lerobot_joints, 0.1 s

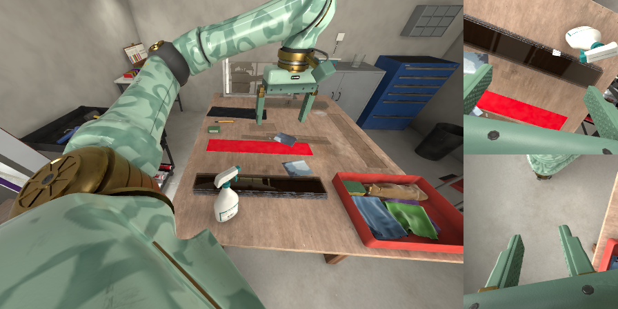R joints 103 35 -91 84 163 -136 -55, 460 -201 370, -32 0 -95, 35 93 -12, 41. L joints 113 52 -84 102 158 -137 -19, 439 267 453, 0 0 -100, -83 56 0, 106. Torso joints 397. Base. Head 50 42. Camera 101 64 660, 48 57 -67, 77 -64 0
{"right_j1.pos": 103.4, "right_j2.pos": 35.4, "right_j3.pos": -90.7, "right_j4.pos": 84.4, "right_j5.pos": 162.6, "right_j6.pos": -136.5, "right_j7.pos": -54.6, "right_grip.pos": 37, "left_j1.pos": 112.8, "left_j2.pos": 51.6, "left_j3.pos": -83.7, "left_j4.pos": 102.0, "left_j5.pos": 157.5, "left_j6.pos": -137.2, "left_j7.pos": -18.9, "left_grip.pos": 96, "t1.pos": 396.6, "forward.pos": 0.0, "left.pos": 0.0, "turn_left.pos": 0.0, "pan.pos": 50.0, "tilt.pos": 42.0}

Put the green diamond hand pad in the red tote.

{"right_j1.pos": 103.4, "right_j2.pos": 35.3, "right_j3.pos": -90.7, "right_j4.pos": 84.3, "right_j5.pos": 162.6, "right_j6.pos": -136.5, "right_j7.pos": -54.6, "right_grip.pos": 37, "left_j1.pos": 112.7, "left_j2.pos": 51.6, "left_j3.pos": -83.7, "left_j4.pos": 101.9, "left_j5.pos": 157.5, "left_j6.pos": -137.2, "left_j7.pos": -19.0, "left_grip.pos": 96, "t1.pos": 396.6, "forward.pos": -14.8, "left.pos": 25.2, "turn_left.pos": -0.6, "pan.pos": 50.0, "tilt.pos": 42.0}
